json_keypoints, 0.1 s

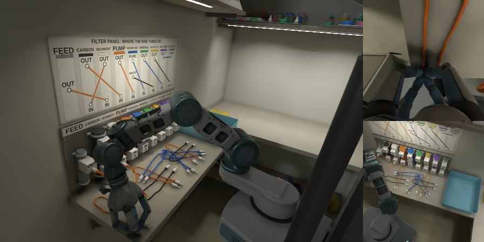R 321 395 872, -40 -13 -91, -39 -87 30, 4, tips 0 -15 154, 14 0 154, 0 8 152, -8 0 152. Base. Camera -102 664 1472, 64 -65 -40, -68 -72 8
{"arm": {"points": [369.2, 410.4, 980.7, 325.7, 405.0, 868.4, 316.4, 384.4, 875.5], "thumb": [0.0, -14.8, 153.9], "index": [13.7, 0.0, 154.3], "middle": [0.0, 7.8, 151.7], "ring": [-8.1, 0.0, 151.5]}, "base": [0.0, 0.0, 0.000]}

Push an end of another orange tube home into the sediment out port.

{"arm": {"points": [368.3, 410.7, 981.5, 324.0, 403.7, 869.8, 316.2, 386.3, 875.8], "thumb": [0.0, 15.2, 131.9], "index": [-29.3, 0.0, 114.3], "middle": [0.0, -29.1, 116.7], "ring": [28.9, 0.0, 116.5]}, "base": [0.1, 0.0, -0.001]}
